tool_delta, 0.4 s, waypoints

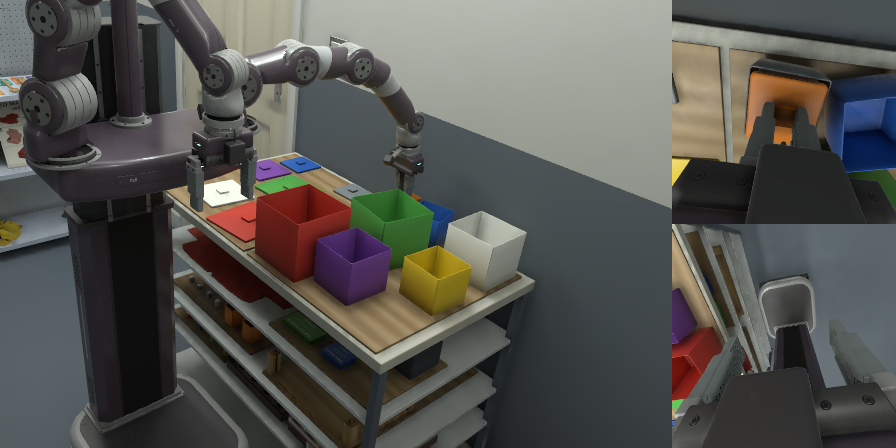R -159 481 993, 0 100 0, -75 0 -66, 94. L 271 734 1654, 7 99 7, 61 1 -79, 22. Base. Camera 1619, 4 46 89, 100 -9 0

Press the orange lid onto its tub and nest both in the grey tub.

R500501500500500500500 L498500517500501502478 B500500500
